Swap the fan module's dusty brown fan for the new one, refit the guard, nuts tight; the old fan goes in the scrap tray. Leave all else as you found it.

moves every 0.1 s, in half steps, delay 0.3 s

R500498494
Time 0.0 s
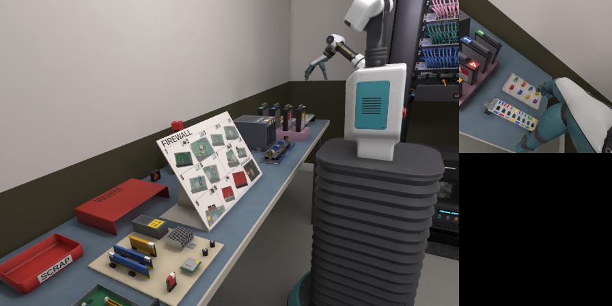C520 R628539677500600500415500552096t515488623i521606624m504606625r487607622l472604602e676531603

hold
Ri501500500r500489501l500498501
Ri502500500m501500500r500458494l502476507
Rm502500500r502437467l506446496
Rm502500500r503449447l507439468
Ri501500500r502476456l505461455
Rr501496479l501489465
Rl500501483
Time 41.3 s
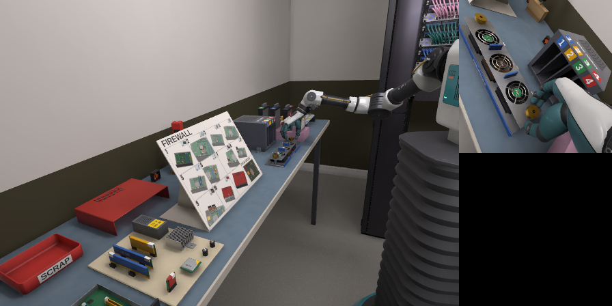C520 R574605594500600500400500505034t515522624i524571625m506572625r490540565l479539560e668563555

R499498499500608500500
R499498499501616499500
R498498496501618499500
R498498496501620499500t500504500i500496500m500496500
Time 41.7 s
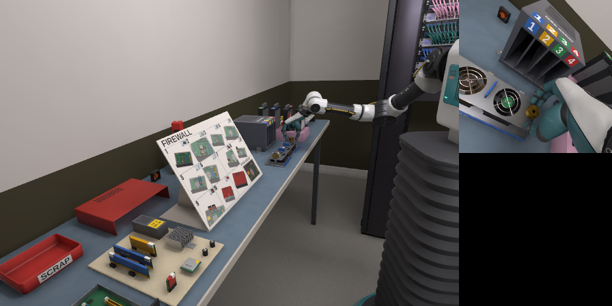C520 R574605594500600499424500565034t515522624i524571625m506572625r490540566l479539560e664574545

R500498497500622497500
R500496497499618499500t500504500i500496500m500496500
R498496496500606497500t500504500i500496500m500496500
R501496496501592499500i500496500m500496500
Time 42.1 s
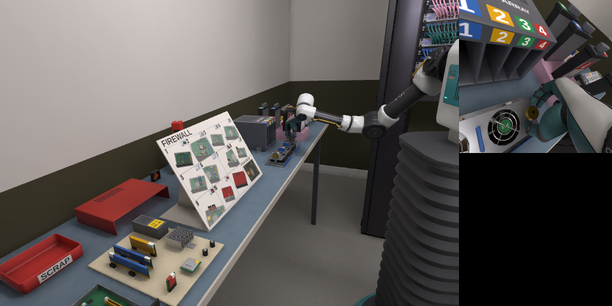C520 R573605594499600500497500600030t515524624i524569625m506570625r490540566l479539560e640577531

R503494494501570499500t500504500i500496500m500496500
R504494496500544500500t500504499i500499500m500499500
R503496497500506500500t501511497i499497499m500497499r500500497l500500498
R503496497500474500500t502515495i499494498m500495497l501500497
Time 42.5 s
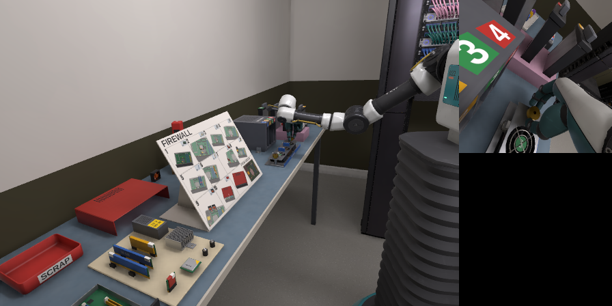C520 R573605594500600500563500577022t515527624i524565625m506565625r490540566l479539560e622564527

R503496497500442500500m500494497r500500497
R503496500500420500500t502517495i499491497m500492497r500500497l501501497
R503496500500398500500t502517495i499490497r500500497
R503496500500386500500t502519494i499490497m500492497r500500497l500500498
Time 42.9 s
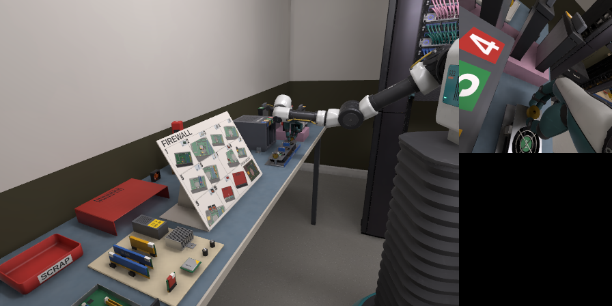C520 R573605593500600500563500578019t515530624i523564625m506564624r490540563l479539557e625568527

R503494500500380500500t502521493i499489497m500492497r500500497l500500498
R503494500500378500500l500500498
R501496499500380500500r500501498l500501498
R501496499499380501500i498490497l500501498
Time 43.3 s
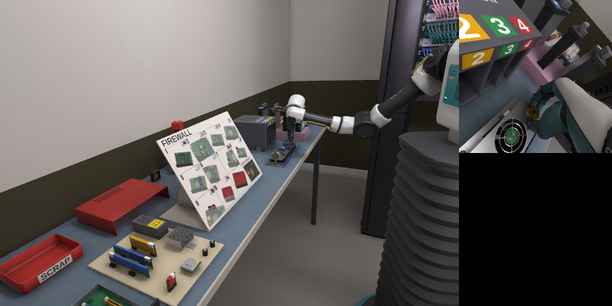C520 R573605594500600500496500600018t516530624i524563625m506563624r490540560l479540555e647578534

R501496499499388501500
R501496499499400501500t500521493r499501499l500501499
R501496499499408501500
R501496499499412501500
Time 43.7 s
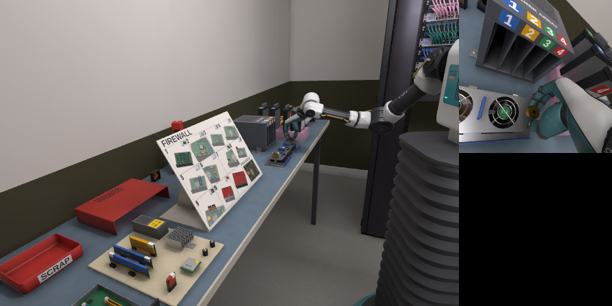C520 R573605594501600500422500563018t517530624i524564625m506563624r491541558l479541552e666571549

R501496501499418501500t500515496i499492498m500494498r500501499
R501496501499434501500t500505499i500497499m500498499r501500500
R501496499499456501500t500499500i500501500m500501500
R501496499500490500500t500497500i500503500m500503500r500499501
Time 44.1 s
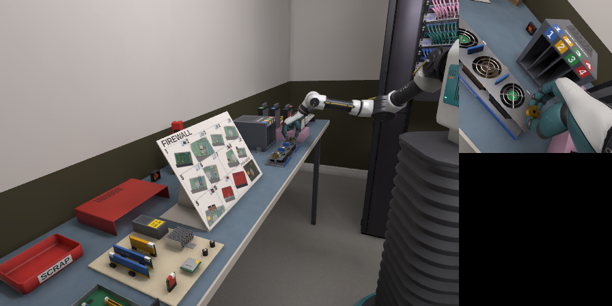C520 R573605594500600501400500503018t516530624i524564625m506563624r490542557l478542551e666562555

R501496499499522499500t500495500i500505500m500505500
R503496497500554500500t499494500i499506500m500507500r499500503l501498503
R503496497500572500500r500499504l500499503
R503496494500584500500m500503501l500498505
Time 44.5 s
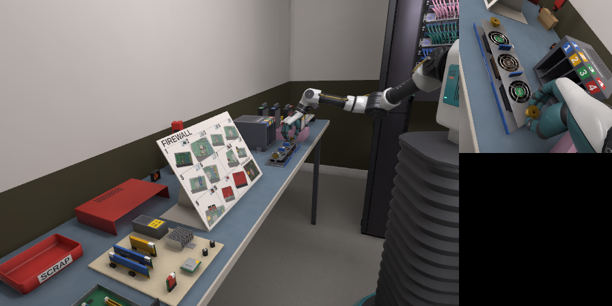C520 R573605594500600500402500482023t516527624i524566625m506565625r491541557l478542551e664561556

R500496494500588500500r500499505l500499504
R498498496501594501500r500500504l501499504
R497498497500606500500
R499496499500614500500r500500502l500500502
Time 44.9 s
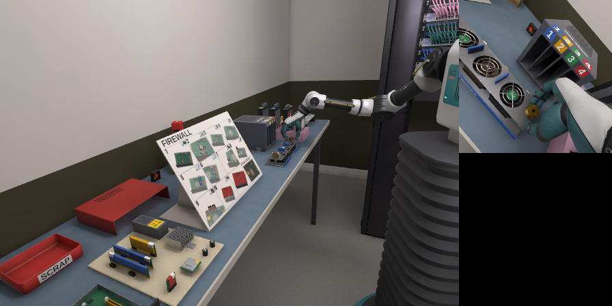C520 R574605594500600500405500532034t516522624i523571625m506571625r490540561l478540556e669567552

R498496496500620500500l500500501
R498498496501620499500t499504500i500495500m500494500
R498498496500622497500
R500498497500620497500t500504500i500495500m500494500
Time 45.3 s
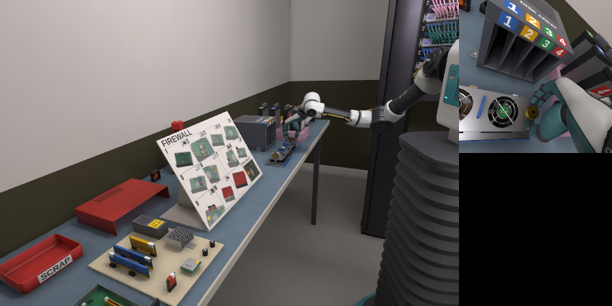C520 R573605594499600500452500588034t516522624i523572625m506571626r490540565l479539559e655578538

R500496497500610497500t500504500i500495500m500496500
R501496496500598497500
R501494496500574500500t500504500m500499499
R503494494500550500500t501506499i500498499m500495498
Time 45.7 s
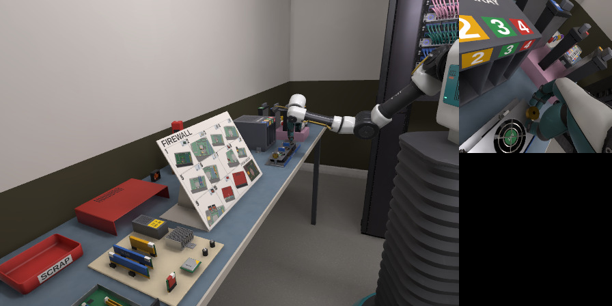C520 R573605594499600500534500594025t515526624i523566625m506565626r490540566l479539559e630571528

R504496496500514500500t502514496i499494498m499491496r500500498l500500498
R503496497500480500500t502514496i499493498r500500497l501500497
R503496497500446500500t502515496i499492498m499490497
R503496497500422500500m500491497r500500497l501501497
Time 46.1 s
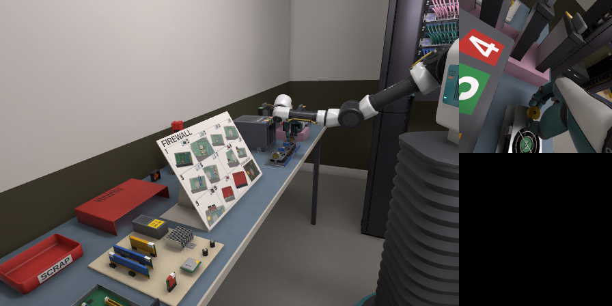C520 R573605594500600500572500569021t514528624i524564625m507564625r490540566l479539559e620562527

R503496497500402500500r500500497
R501496499500388500500t500514496l500500498
R501496499500382500500t500513496i499493498m500493498r500500497l500500498
R503496497500378500500l500500498
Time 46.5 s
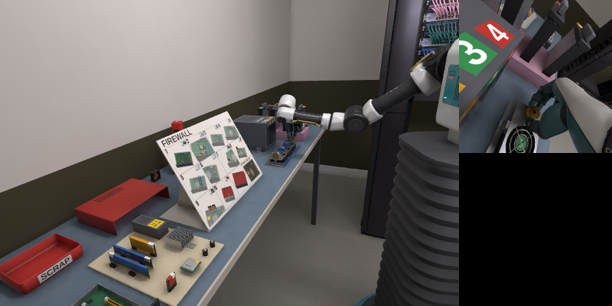C520 R573605594500600500539500592019t516529624i523563625m506562625r490540562l479539556e634574529

R504496498500380500500t500515496r500501497l500501498
R504496498500380500500m500493497l500501498
R503496497499388501500t499515496
R501496499499398501500t498513496r499501499l500501499
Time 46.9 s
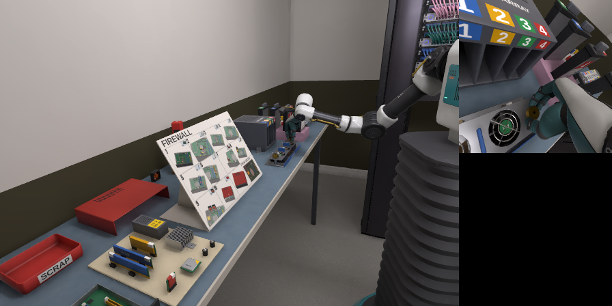C520 R573605594501600500458500591019t516529624i524563625m506562626r491540559l479540553e657577540

R503496500499408501500t498512497
R503496500499412501500t499511497i499493498m500494498r499502499l500501499
R503496500497418500500t499510497i499494498m500495498
R501496501497430500500t500504499i500498499m500498499r501500500
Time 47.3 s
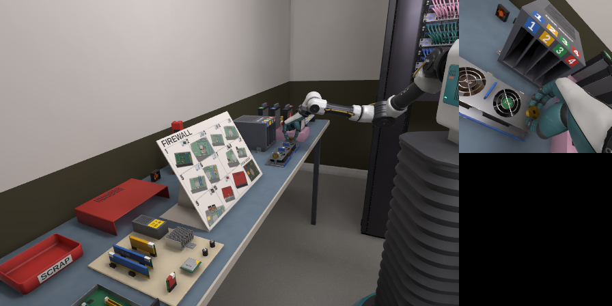C520 R573605594501600501407500536019t516529624i524563625m506562626r490541557l478541551e669566553

R501496501499450501500t500499500i500501500m500501500r500499501l500499501
R503496500500484500500t500497500i500503500m500503500
R503496497500516500500t500495500i500504500m500505500
R503496497500548500500t500493500i500507500m500508500r500500502l500500501
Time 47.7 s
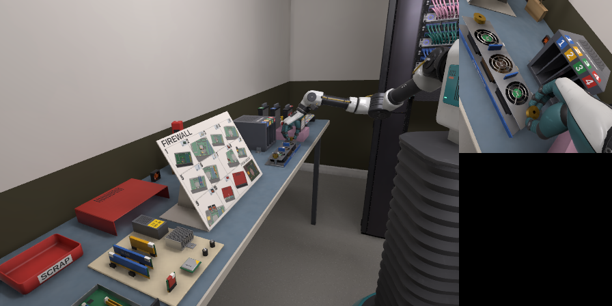C520 R573605594500600500401500484020t516528624i524564625m506563625r490542556l478542551e662561556

R503496497500570500500t500496500i500505500l501498503
R501496496500582500500r500499506l501499505
R500496494500588500500m500501500r500499504l501499503
R498496496500592500500l500500502
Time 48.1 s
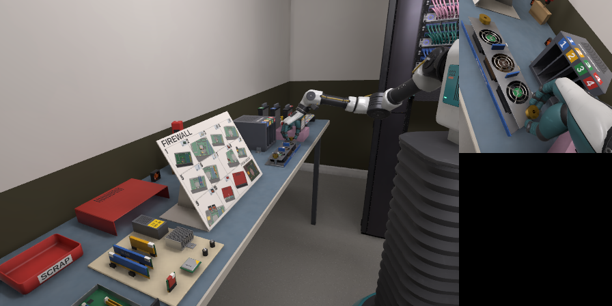C520 R573605594500600500400500500032t516522624i524570625m506569626r490541558l478541552e668563555

R500498497500602500500r500500502l500500502
R499498499500612500500r500500502l500500503
R499498499500618500500r500500502l501500502
R498498496501622499500t499505500i500495500m500494500r500500503l501500502
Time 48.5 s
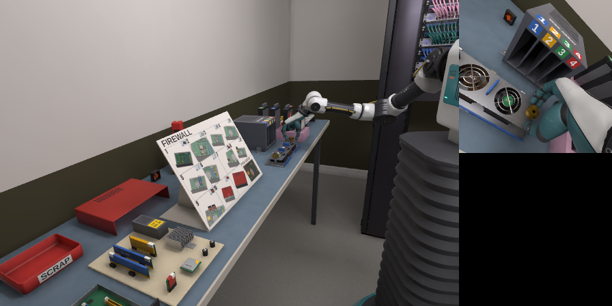C520 R573605594500600500419500559035t516522624i524571625m506572626r490540562l478539556e665573547

R498498496500622497500r500500502
R498496496500622497500i500495500m500494499
R500496497500612497500t500504500i500495500m500495499
R501496496501600499500m500497500
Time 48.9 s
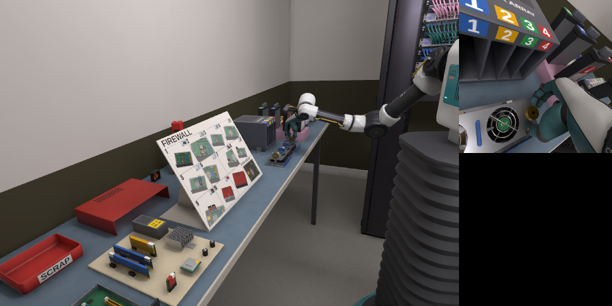C520 R573605594499600500489500599030t515524624i524569625m506569626r490540565l479539559e643578532

R501496496501580499500t500504500m500501500
R501494496500556500500t501505499i499498499m500497499
R504494496499530499500t502513496i499494498m500493497r500500497l500500497
Rt503514496m499491497
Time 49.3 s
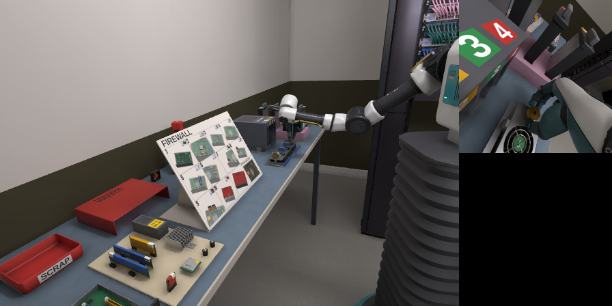C520 R573605594500600500560500580022t514527624i524564625m506565626r490540566l479539560e623565527

R503496497500502500500t502515496i499493498m499491497r500500497l501500497
Ri499493498m499491497r500500497l501501497
Rr500500497
Rr500500497l500500498
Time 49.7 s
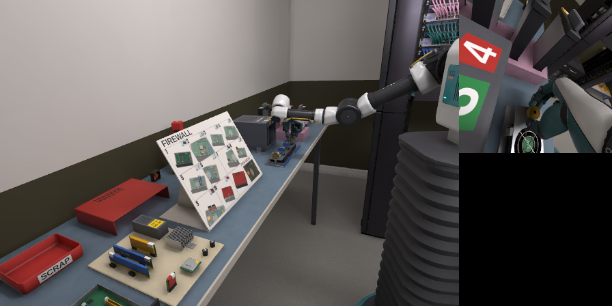C520 R573605594500600500574500567019t515529624i524563625m506564625r490540563l479539557e619560527

Rt501514496m500492497r500500497l500500498
R503494497500490500500t501513496l500500498
R504494496500476500500i499495498m500493497r500501498l500501498
R503496497500450500500r500501498l500501498
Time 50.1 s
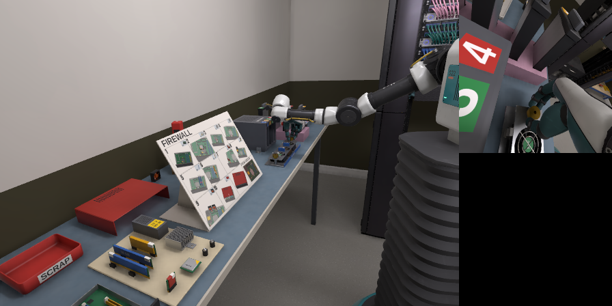C520 R573605594500600500574500567018t515529624i524562625m506563625r490540560l479540554e619560527

R503496497500426500500
R504496498500406500500t500514496i499493498m500492497r500501499l500501499
R504496498501390501500
R504496498501382501500t500517495i499492498m500491497r499502499
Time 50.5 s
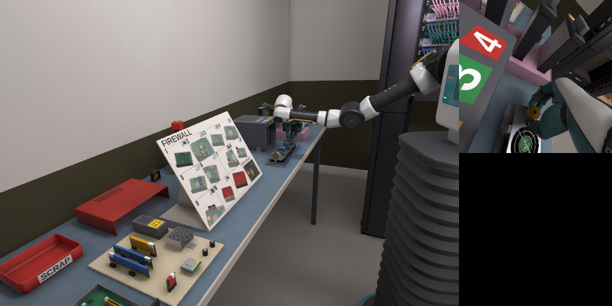C520 R573605594500600500556500583019t516529624i524563625m506563625r490541557l478541552e627570528

R504496498500380500500t500520494i499492498m499491496
R504496498500380500500t500522493i498490498m499490496
R503496500500378500500t499521493i498490497
R504496501500384500500t499519494i498491497
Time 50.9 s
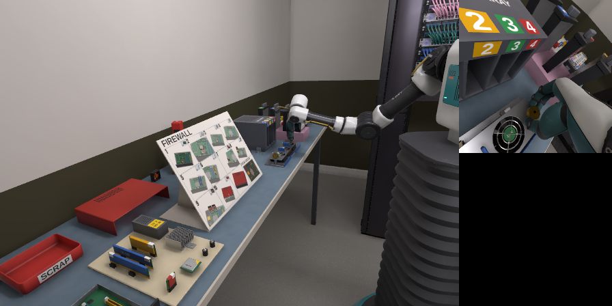C520 R573605594500600500483500599019t516529624i524562625m506563625r490542556l478542551e650578535

R504496501499396501500t499516495i499492497m500491496
R504496501499406501500t498515496i499493498m500492497
R503496503499410501500t498514496
R503496503499414499500t498513496i499494498m500493497
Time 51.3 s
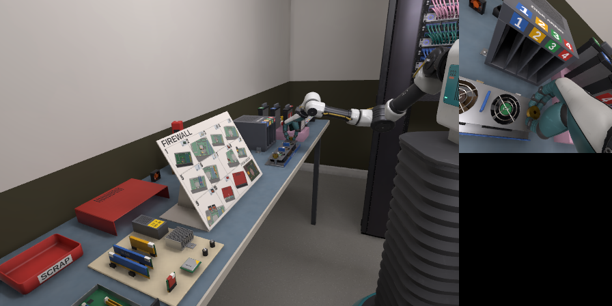C520 R573605593501600501416500554018t516529624i524562625m506563625r490543556l478542551e668569550

R503496503499430499500t499507498i499497499m500496498
R503496503499446501500t501500500i500500499m499500500
R501496501499476501500t500498500i500502500m500502500
R501496501500508500500t500496500i500504500m500504500
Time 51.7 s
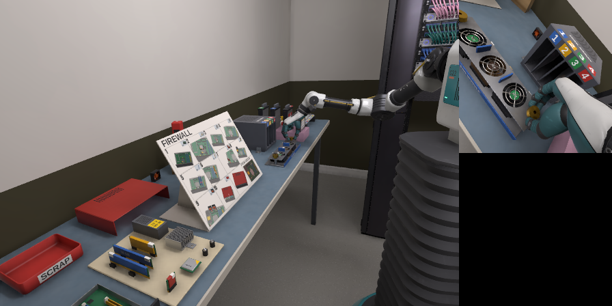C520 R573605593501600501400501495019t515529624i524563625m506563625r490543556l478542551e664562555

R503496500499542499500t499494500i500507500m501507500r500499502l500499502
R503496497500568500500t499495500r500499504l501498503
R501496496500582500500t499497500r501497505l501498505
R500496494500586503500r500499506l500499503
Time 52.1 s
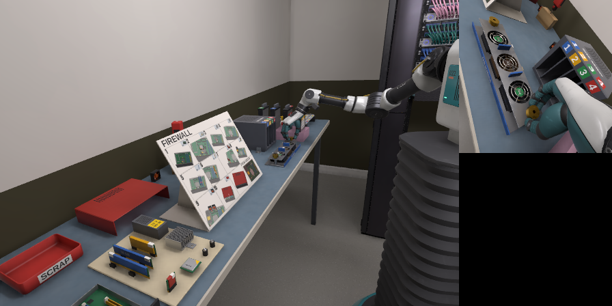C520 R573605594500600501401500485025t516526624i524566625m506566625r490543556l478542551e665562556

R500496497499590501500
R500498497500602500500r500501503l500500502
R499498499500612500500r500500502
R497498497500620500500r500500502
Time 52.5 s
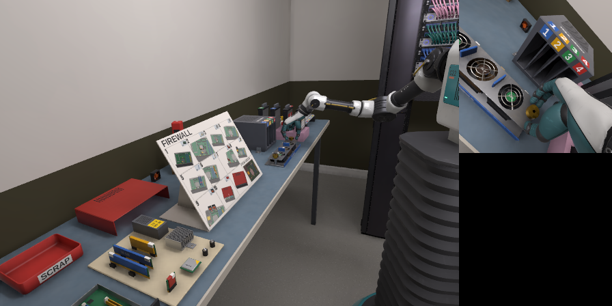C520 R573605594500600500409500541034t515522624i524571625m506571625r490540562l478540556e668569551

R499496499501620499500t500503500i500497500m500496500l501500503
R500496497500620497500t500505500i500496500m500495500
R500498497500622497500m500495500
R498498496500614497500t500504500i500496500m500495500
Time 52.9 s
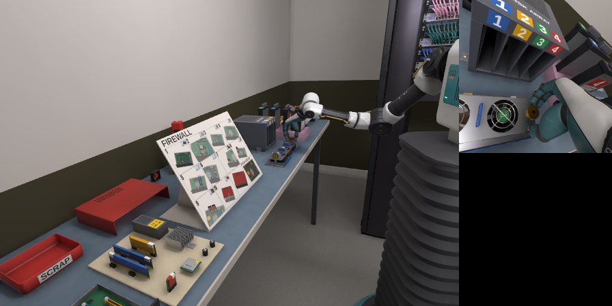C520 R573605594499600500464500593034t515522624i524571625m506571625r490540565l478539558e651578536

R500496494500602497500t500499500i500496500
R503494497499582499500i500496500
R503494497500560500500t500504499i499500500m500498499
R503496497500532500500t501513497i499497499m500494497r500500498l500500498
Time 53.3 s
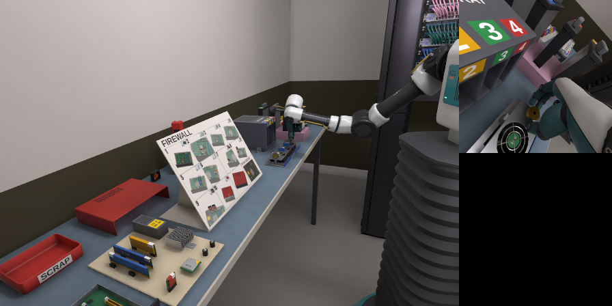C520 R573605594499600500543500590024t515526624i524567625m506565626r490541566l479539560e627569528

R503496494500496500500t502521494i499493498m499491496r500500497l500500497
R501496496500464500500t502517495
R503496497500434500500t501516495i499494498m499489496r500500497l501500497
R504496498500412500500t499512497i499495499m500491497r500500497
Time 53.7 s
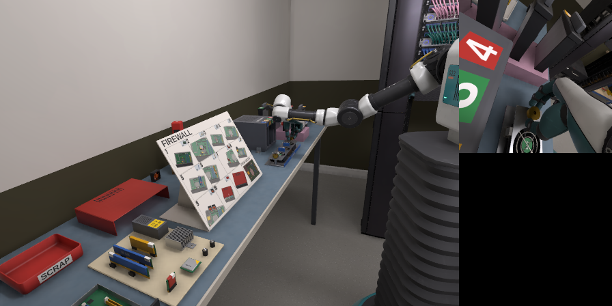C520 R573605594500600500572500570019t515529624i523563625m507564625r490541565l479540559e620562527

R504496498500394500500l501501498
R504496498500384500500t499515496m500491497r500500497l500500498
R504496498500378500500t499518494i499494498m500490496l500500498
R504496498501378501500t499520493i499493497m500489495r500501497l500500498
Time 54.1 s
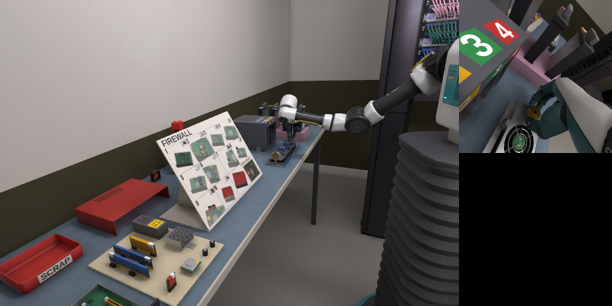C520 R573605594500600500530500595018t517530624i523563625m506563625r490540561l479540555e636575529

R506496500501380501500l500501498
R504496501500382500500t498519494m500490496r500501498l500501498
R504496501500392500500i499493498r500501498
R504496501499404501500
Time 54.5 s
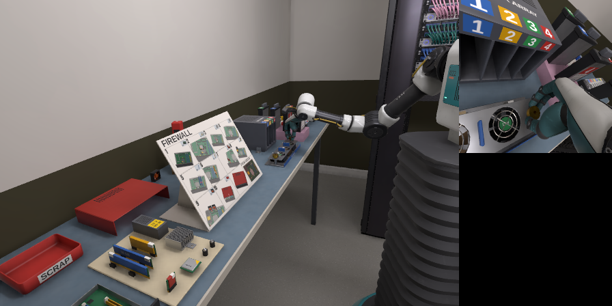C520 R573605593500600500449500586017t517530624i523562624m506563625r490541558l479540553e660576542

R503496503499410501500
R503496503499414501500t497518494m499488495r499501499l500501499
R502496504500424500500t498511497i499495499m500493498r500501500l500501500
R502496504500440500500t500502500i500499500m500499500r500500501l500500501
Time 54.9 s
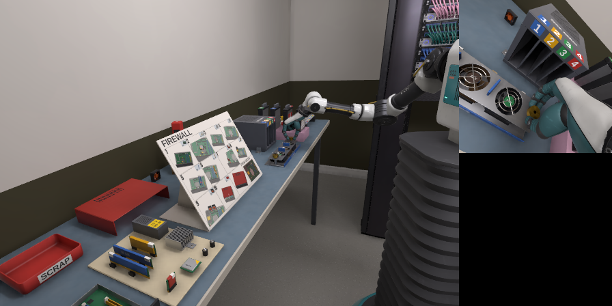C520 R573605593500600501404500529017t517531624i524563624m507564625r490542556l478541551e669565554

R500496503499466501500t500498500i500502500m500502500r500499500l500499501
R501498501499500501500t499497500i500504500m500504500
R501498501499532499500t498494500i500506500m500508500r500499501l500499501
R501496499499560499500t497494500i500507500m500506500r500500504l501499504
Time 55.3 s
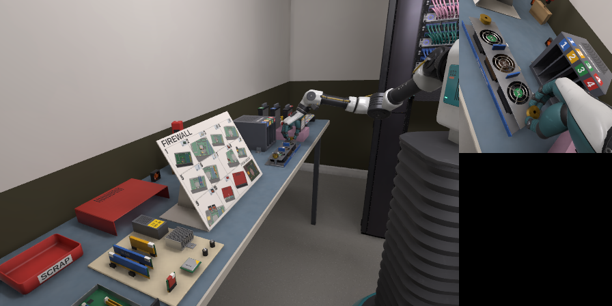C520 R573605594500600501402500481019t518529624i524564625m507564626r490542556l478542552e662561556

R501494496500576500500t498496500i500504500r500499504l501499503
R503496494501586501500r500499506
R500496494501588501500l501498503
R500498497500598500500r500500504
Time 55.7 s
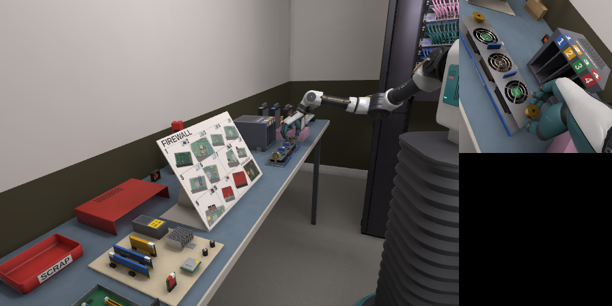C520 R573605594501600500400501507032t516523624i524570625m507571626r490541559l478540554e668564555

R499498499500610500500r500500502
R499498499500618500500r500500502l500500501
R497496497500620500500l500501501
R497496497500620500500t500504500i500492501m500495500l500501502
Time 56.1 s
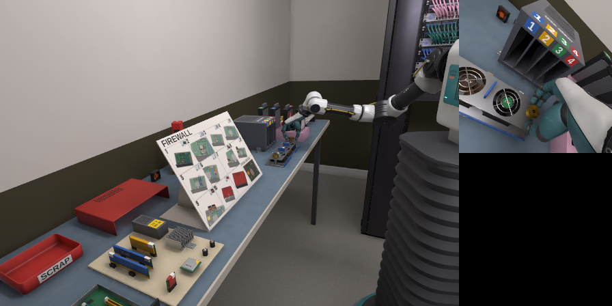C520 R574605594500600500425500566034t515522624i524571625m506571626r490540564l479538557e663574545

R500498497500622497500
R500498497500616497500t500504500i500495500m500494500
R501496496500604497500t499504500i500497499m500495499
R501496496499590499500t500501500i500499500m500496500
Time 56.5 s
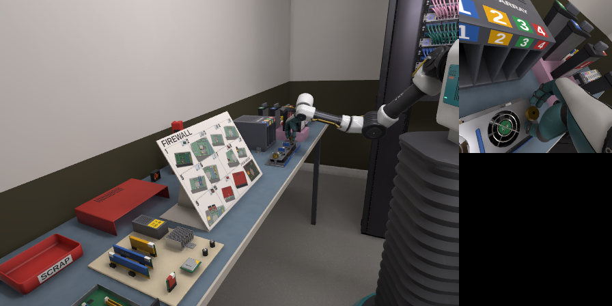C520 R573605594498600500499500600029t515524624i524568626m506569626r490540566l479539559e640577531

R501496496499566499500t500505499i499496499m500498499
R503494497500544500500t502513496i499492498m499494497r500500497l500500498
R504496496500522500500t501511497i499494498m499495497l501500497
R501496496500508500500t501511497i499494498m500494497r500500497
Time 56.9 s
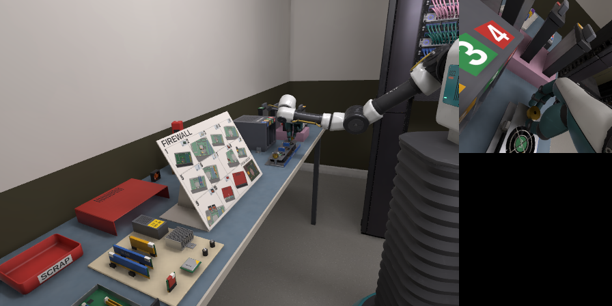C520 R573605594499600500564500577022t515527624i524563625m507564626r490540566l479539560e621563527

R501494496t501512497i499494498m500494498r500500497l501501497
Rt501513496i499493498m500493497r500500497
Rt501511497i499494498m500494498r500500497l500500498
R503494497500492500500r500500497l500500498
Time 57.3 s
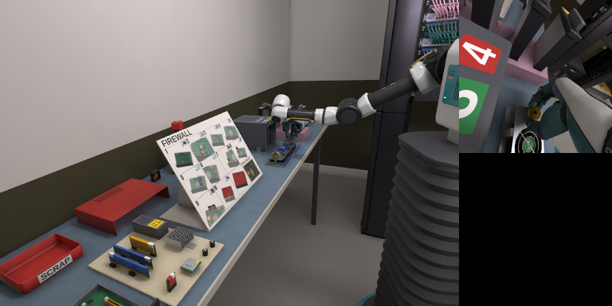C520 R573605594500600500574500567018t515529623i524561625m506564625r490540563l479539557e618560527

R504494496500476500500l500500498
R504496496500452500500t501512497i499493498m499493497r500501498l500501498
R504496496500428500500t500511497l500501498
R505494497500408500500t500514496i498491498m499492497r499501499
